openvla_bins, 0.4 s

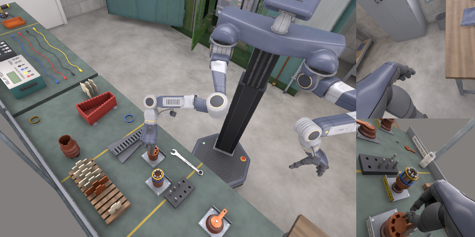R -127 150 1062, -9 71 69, -4 69 -72, 0, tips 16 37 124, 17 53 126, 6 45 63, -10 43 56, -22 41 51. L 534 215 896, -15 67 72, -97 -23 1, 96, tips 15 12 123, 21 -106 124, 4 -106 125, -13 -107 122, -28 -104 102. Base. Camera 1051, 6 -62 -78

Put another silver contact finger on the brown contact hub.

128 129 130 128 128 128 0 128 127 128 128 129 129 128 128 128 128 128 128 128 128 128 128 128 128 128 128 128 255 128 128 128 128 128 128 128 128 128 128 128 128 128 128 128 128 128 128
